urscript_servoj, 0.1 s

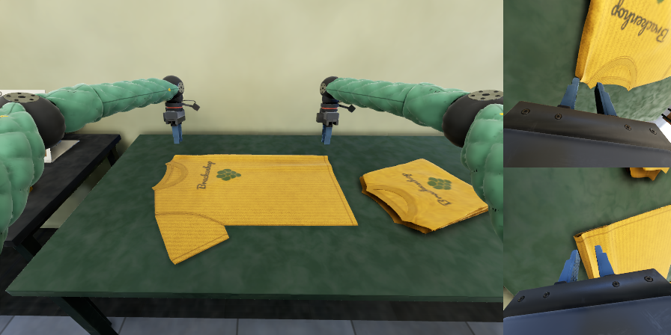R joints 96 27 -109 51 110 -95 -68, 993 -313 90, -28 0 -96, -96 1 28, 30. L joints 95 27 -107 49 -72 96 -69, 1000 308 92, -27 0 -96, -96 0 27, 30. Torso joints 590. Base. Head 0 36. Camera 156 0 564, 81 0 -59, 0 -100 0
servoj([1.6699, 0.4785, -1.9042, 0.8908, 1.9202, -1.6598, -1.1912]) # right
rq_move(186) # right
servoj([1.6561, 0.4646, -1.8725, 0.8639, -1.2480, 1.6713, -1.2041]) # left
rq_move(184) # left
set_torso([0.590])
set_base([0.000, 0.000, 0.0000])
set_head([-0.0011, 0.6196])

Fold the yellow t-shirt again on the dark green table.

servoj([1.6724, 0.4852, -1.9033, 0.9048, 1.9184, -1.6556, -1.1845]) # right
rq_move(128) # right
servoj([1.6587, 0.4716, -1.8722, 0.8784, -1.2492, 1.6670, -1.1971]) # left
rq_move(127) # left
set_base([0.000, 0.000, -0.0001])
